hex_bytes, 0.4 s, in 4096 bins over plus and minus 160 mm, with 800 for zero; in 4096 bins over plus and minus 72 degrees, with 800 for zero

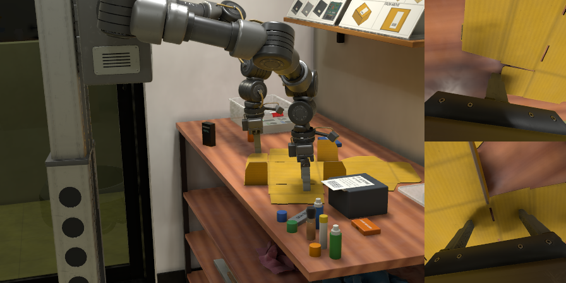R 250 611 1781, 5 100 0, -8 0 -100, 99. L 134 611 2098, 7 100 -2, -8 -1 -100, 0. Base. Camera 1406, -1 26 96, 100 3 0

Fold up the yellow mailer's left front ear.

8008008008008008001818108886B56F07FF7F7FFF800800800
